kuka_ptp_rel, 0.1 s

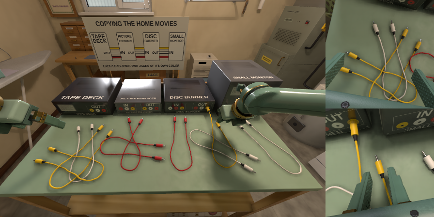R joints 115 56 -116 115 86 -71 84, 548 -264 59, 45 1 -89, 5 -100 1, 26. L joints 136 88 -110 134 -127 99 -164, 426 365 171, 43 -1 -90, -1 -100 1, 110. Torso joints 270. Base. Head 0 41. Camera 179 0 452, 75 0 -66, 0 -100 0

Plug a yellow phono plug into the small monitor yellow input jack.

R: PTP_REL {A1 -1.37, A2 -0.07, A3 0.15, A4 -1.14, A5 -1.02, A6 1.83, A7 -2.59}
R: GRIP(22.3)
L: PTP_REL {A1 -0.02, A2 -0.09, A3 -0.02, A4 -0.04, A5 0.01, A6 -0.03, A7 0.06}
